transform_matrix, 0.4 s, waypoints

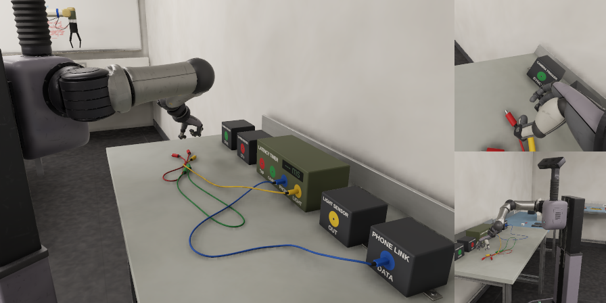R 585 69 884, 9 28 -96, 95 -31 0, 19, tips 14 16 91, 14 60 92, 5 36 62, -8 34 56. Base. Camera -336 -860 1292, 73 60 -33, 63 -78 -1
matrix: 0.295 0.951 0.094 0.585 0.910 -0.309 0.277 0.069 0.292 0.003 -0.956 0.884; gripper: 0.019; thumb: 0.014 0.016 0.091; index: 0.014 0.060 0.092; middle: 0.005 0.036 0.062; ring: -0.008 0.034 0.056
base: 0.000 0.000 0.000

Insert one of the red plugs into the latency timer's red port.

matrix: 0.399 0.909 0.117 0.576 0.874 -0.416 0.253 0.060 0.278 0.001 -0.960 0.882; gripper: 0.015; thumb: 0.014 0.018 0.091; index: 0.015 0.056 0.091
base: -0.001 0.000 0.000
